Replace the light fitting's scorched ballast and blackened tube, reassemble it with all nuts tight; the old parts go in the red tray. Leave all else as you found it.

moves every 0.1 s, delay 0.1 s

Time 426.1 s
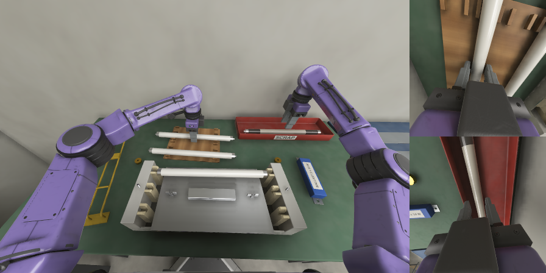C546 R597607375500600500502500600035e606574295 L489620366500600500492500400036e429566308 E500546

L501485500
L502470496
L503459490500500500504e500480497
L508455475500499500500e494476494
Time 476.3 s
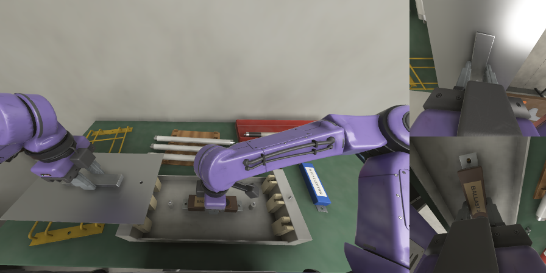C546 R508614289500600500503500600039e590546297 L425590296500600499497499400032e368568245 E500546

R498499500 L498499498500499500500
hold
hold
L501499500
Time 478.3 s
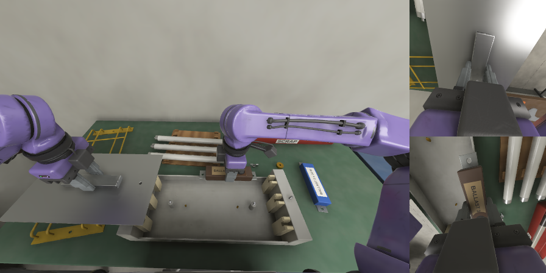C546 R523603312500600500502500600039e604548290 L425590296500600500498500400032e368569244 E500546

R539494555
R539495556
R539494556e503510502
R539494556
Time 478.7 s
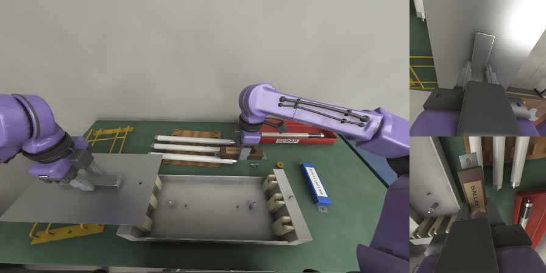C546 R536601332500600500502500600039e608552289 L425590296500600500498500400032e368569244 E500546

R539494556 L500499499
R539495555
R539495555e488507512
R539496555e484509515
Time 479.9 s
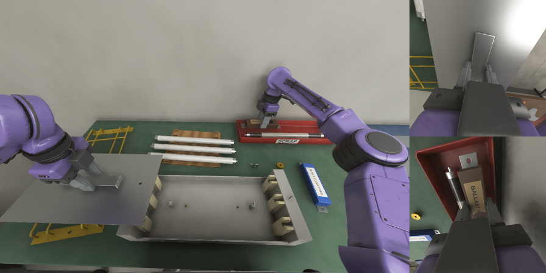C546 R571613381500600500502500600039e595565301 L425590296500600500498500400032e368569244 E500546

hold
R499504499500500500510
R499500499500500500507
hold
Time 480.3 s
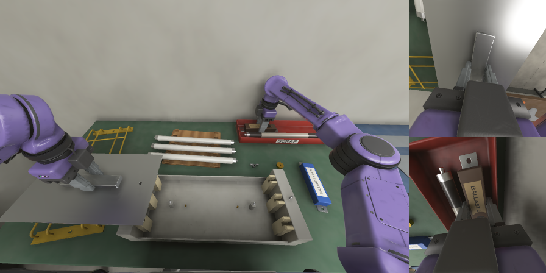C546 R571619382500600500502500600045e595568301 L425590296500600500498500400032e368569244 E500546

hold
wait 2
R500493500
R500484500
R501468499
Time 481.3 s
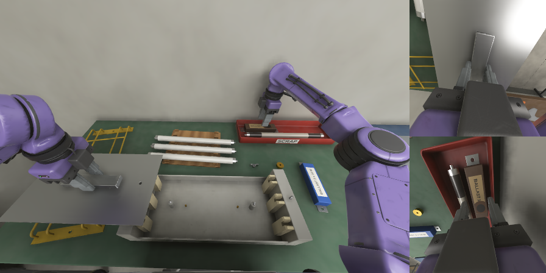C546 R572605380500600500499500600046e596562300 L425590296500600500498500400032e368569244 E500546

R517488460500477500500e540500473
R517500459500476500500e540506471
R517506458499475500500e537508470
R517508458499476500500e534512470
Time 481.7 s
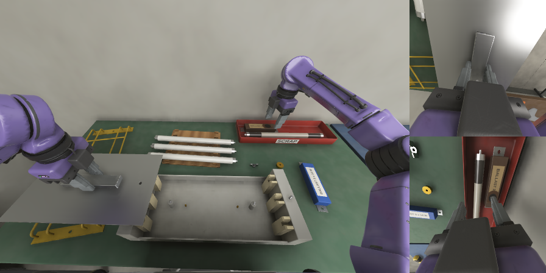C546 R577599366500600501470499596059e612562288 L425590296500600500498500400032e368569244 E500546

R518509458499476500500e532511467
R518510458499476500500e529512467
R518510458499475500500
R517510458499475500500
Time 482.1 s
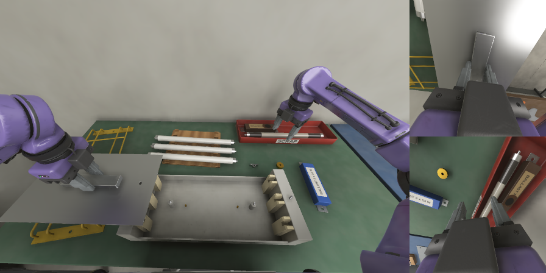C546 R583601353500600501447499585059e621565280 L425590296500600500498500400032e368569244 E500546

R517509458499476500500
R517509458499476500500
R517510458499476500500
R517510458499476500500
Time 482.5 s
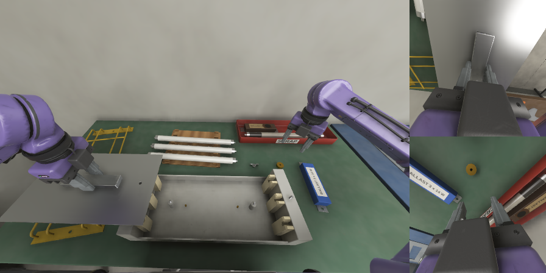C546 R589604339500600501425499566059e629568267 L425590296500600500498500400032e368569244 E500546

R517510458499476500500
R517510458499475500500
R516509458499476500500
R516509460499477500500
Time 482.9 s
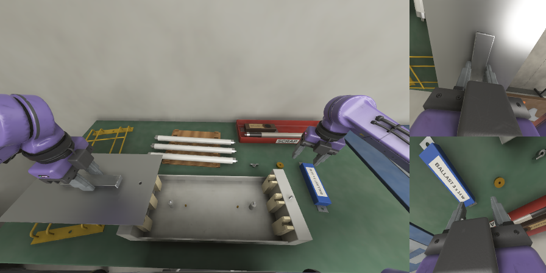C546 R595608323500600501408500538059e635572249 L425590296500600500498500400032e368569244 E500546

R514508464500479500500
R511506473500484500500
R507504482499490500500
R504503490499494500500
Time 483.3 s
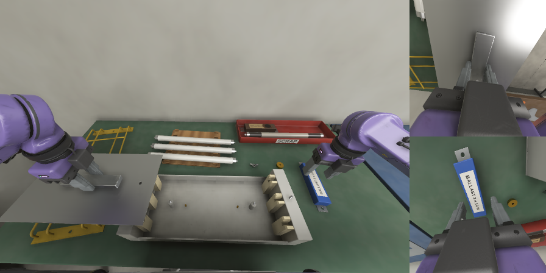C546 R600610312500600501402500518059e636574238 L425590296500600500498500400032e368569244 E500546

R502502495
hold
hold
hold
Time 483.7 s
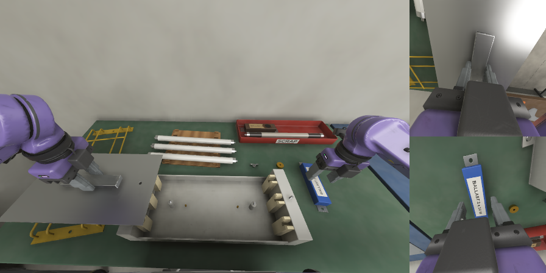C546 R601611309500600500401500512059e636575235 L425590296500600500498500400032e368569244 E500546

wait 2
R500504500
R500509500
R500516499
R500520499
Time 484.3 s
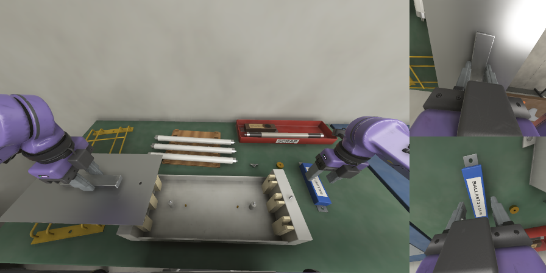C546 R601612310500600500401500512059e636575235 L425590296500600500498500400032e368569244 E500546

R500519500
R500515500
hold
R500504500
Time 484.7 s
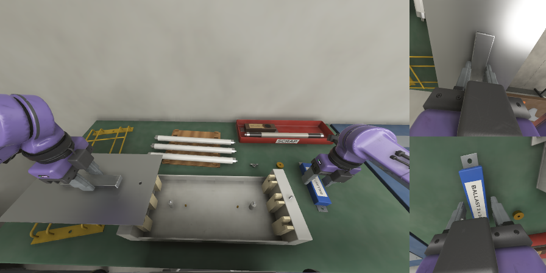C546 R601619309500600500401500512059e636576234 L425590296500600500498500400032e368569244 E500546

hold
hold
hold
R500500499500501500460
R500499499500501500460
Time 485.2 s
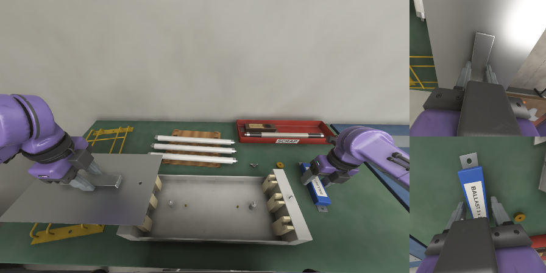C546 R600620310500600500401500512059e636576234 L425590296500600500498500400032e368569244 E500546

R500499500500500500460
R500499500500500500490
R500499500500500500490
R500499500500500500490
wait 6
R500499499
hold
hold
R500492499
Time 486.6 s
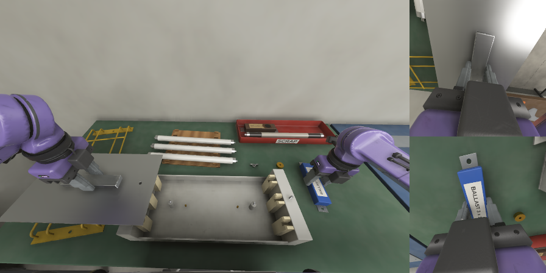C546 R600620309500600500401500513039e636576234 L425590296500600500498500400032e368569244 E500546

R499484499
R497468499500501500500
R494454499500503500500
R487444497500506500500
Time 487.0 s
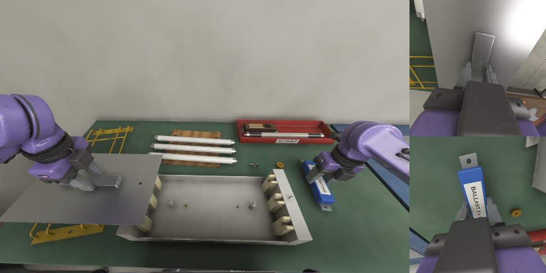C546 R600613309500600500401500514039e636575234 L425590296500600500498500400032e368569244 E500546

R478441496500510500500
R466449493500515500500
R456460491500519500500
R449476489500522500500
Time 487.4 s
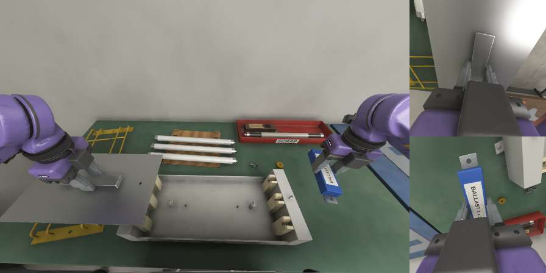C546 R592594307500600500404500527039e636572242 L425590296500600500498500400032e368569244 E500546

R447487488500523500500
R447495488500524500500e493490532
R447498488500524500500e490489535
R447500488500524501500e488489536
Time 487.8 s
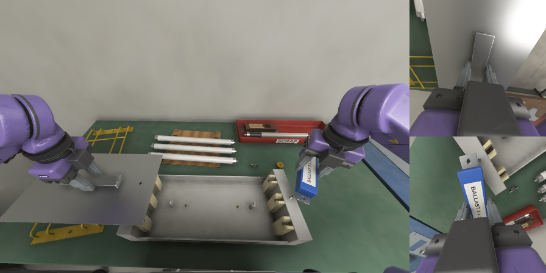C546 R571590303501600501417500555039e633567256 L425590296500600500498500400032e368569244 E500546

R447500488500524501500
R447500488500524501500
R447500488500524501500
R447501488500524501500
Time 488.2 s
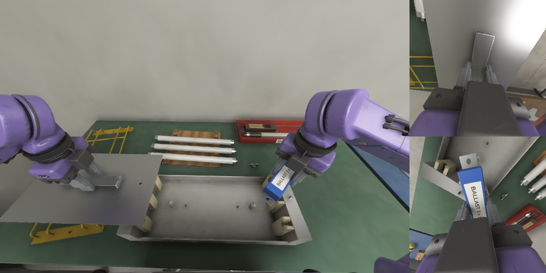C546 R555590300500600501433500574039e629563265 L425590296500600500498500400032e368569244 E500546

R447501488500523501500e471479538
R447500488500523501500e467479538
R447500488499524501500
R447501489500524501500
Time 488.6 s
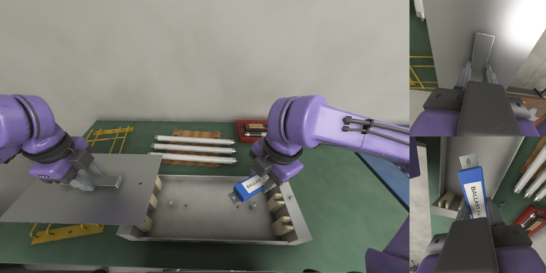C546 R535591295500600501460500592039e616554282 L425590296500600500498500400032e368569244 E500546

R447503488500524500500
R447509489500524500500e455479528
R449516489500523501500
R456528490500520501500
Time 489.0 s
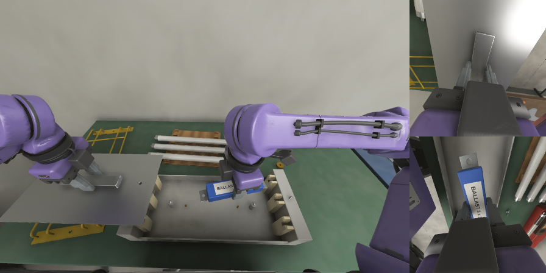C546 R519593292501600500484500599039e604546289 L425590296500600500498500400032e368569244 E500546

R466537492500516501500
R479534495e479510516
R490524497500505501500
R497513499
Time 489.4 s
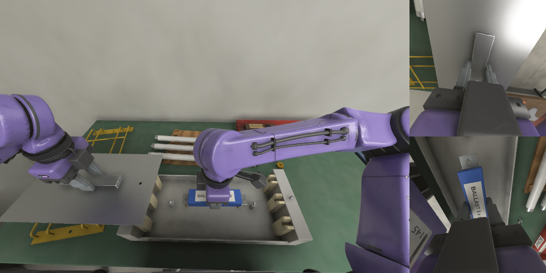C546 R508605290500600500501500600039e591547297 L425590296500600500498500400032e368569244 E500546

R499507499
hold
hold
R500500500
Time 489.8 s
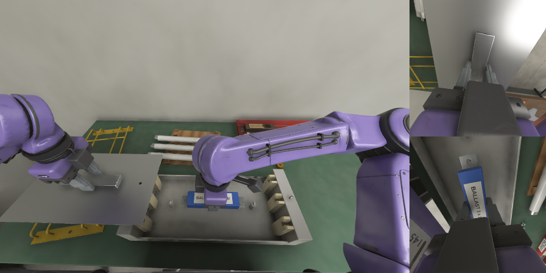C546 R507607289500600500502500600039e591548298 L425590296500600500498500400032e368569244 E500546

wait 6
R501500499
hold
hold
R500499500
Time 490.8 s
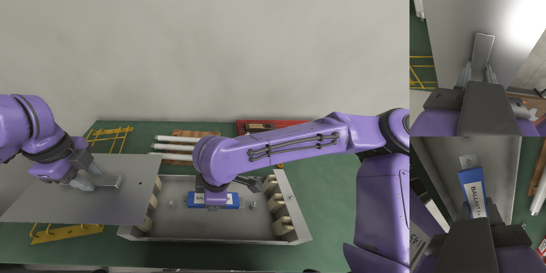C546 R508607289500600500502500600039e591548298 L425590296500600500498500400032e368569244 E500546

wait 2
R500503500
R499509500
R499517500
R499522501500499500500e498515507
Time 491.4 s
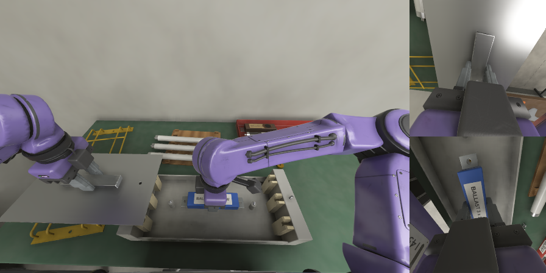C546 R507609290500600500502500600039e591549298 L425590296500600500498500400032e368569244 E500546

R500521501
R500518500
R500513500
R500509500
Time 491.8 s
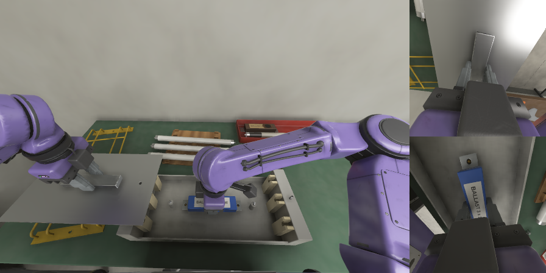C546 R507617290500600500502500600039e590553300 L425590296500600500498500400032e368569244 E500546

R500506500
hold
hold
hold
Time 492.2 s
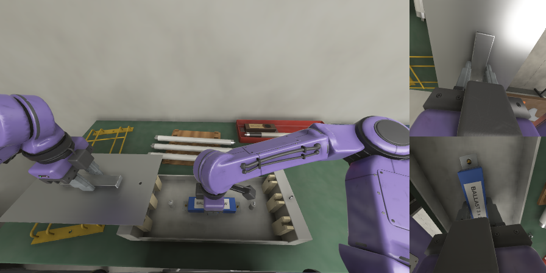C546 R507619290500600500502500600039e590555301 L425590296500600500498500400032e368569244 E500546

R500501500500500500520
hold
hold
hold
L501498500
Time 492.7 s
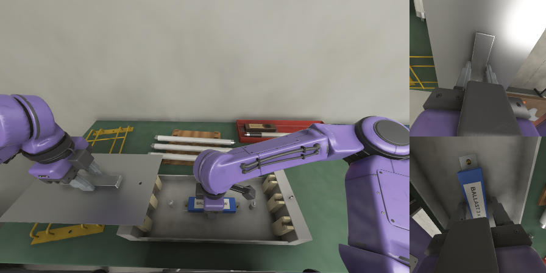C546 R507619290500600500502500600059e590555301 L425590296500600500498500400032e368569244 E500546

L505496499
R501498500 L512493499
R501493500 L528494498
R502485500 L543496497
R505471501e506485492 L556499495
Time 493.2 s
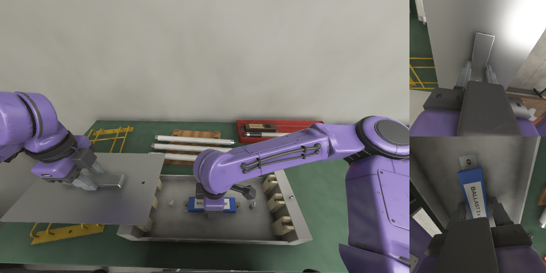C546 R507618290500600500502500600059e590555301 L429589296500600500498500400032e369566247 E500546

R512460502e513481486 L564500495
R526455504e529483478 L568501494
R541459507e540490471 L569502494
R554469509e552499464 L570501494
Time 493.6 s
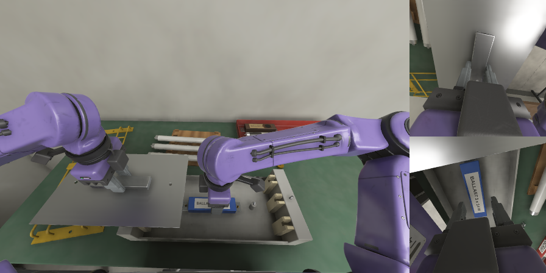C546 R513604291500600500502500600059e599548294 L452589294499600500498500400032e379549265 E500546

R562478510e556508458 L570501494
R566485509e555515453 L569501494
R567488508500500499500e552520449 L569501494e557474541
R567489505e546522446 L569501494
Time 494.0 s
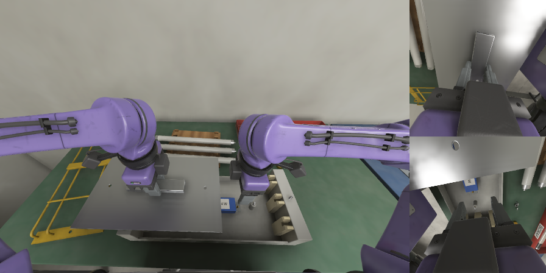C546 R533597294499600500502500600059e618552278 L476590292499600500498500400032e396537280 E500546

R567489503e540524444 L568502494
R568490500e534528443 L565503495
R568490499 L558505495
R568490498 L541507496
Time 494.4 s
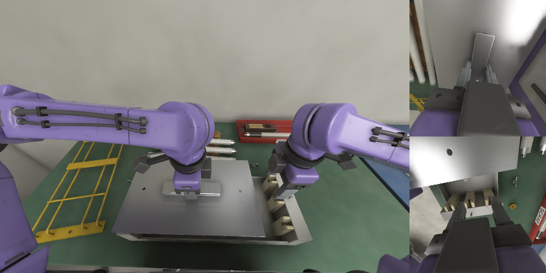C546 R557593295499600500502500600059e631562258 L498591290499600500498499400032e417531290 E500546

R567489497 L524508498
R563490495 L510507499
R556490495 L504505500
R544493496
